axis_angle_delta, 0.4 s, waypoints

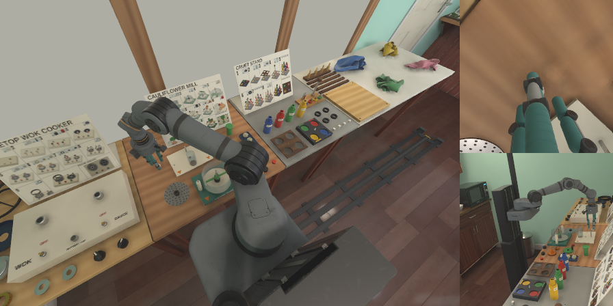R 617 205 34, 0 0 -100, 100 -4 0, 44. Base. Head -31 55. Camera 1 131 837, 49 -29 -82, -52 -86 0

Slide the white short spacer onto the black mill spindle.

position: 0.1 0.1 -1.9; rotation: 0.05 0.37 0.93 0.1
base: 0.0 0.0 0.0
head: 0.1 0.0
